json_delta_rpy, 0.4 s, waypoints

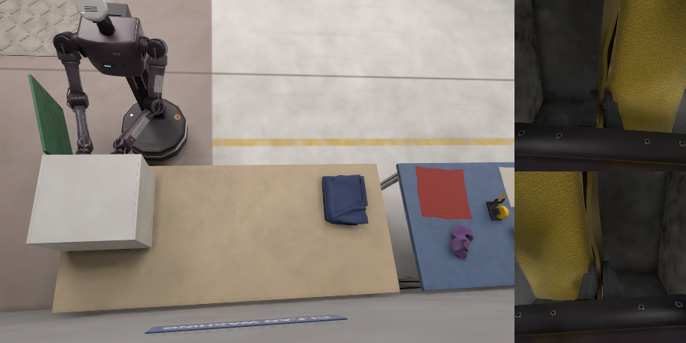R 830 -125 1034, 98 4 -18, 18 1 98, 6. L 826 44 1034, 98 5 -18, -18 -1 -98, 7. Base. Camera 1245 596 2686, -33 10 -94, 1 99 10

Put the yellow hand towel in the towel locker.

{"right": {"position": {"x": -73.3, "y": -2.8, "z": -102.7}, "rotation": {"roll": -1.4, "pitch": 27.4, "yaw": -0.3}, "grip": 0.04}, "left": {"position": {"x": -73.3, "y": -2.7, "z": -102.1}, "rotation": {"roll": -1.4, "pitch": 27.1, "yaw": -0.4}}, "base": {"forward": 0.0, "left": 0.2, "turn_left": 0.0}}
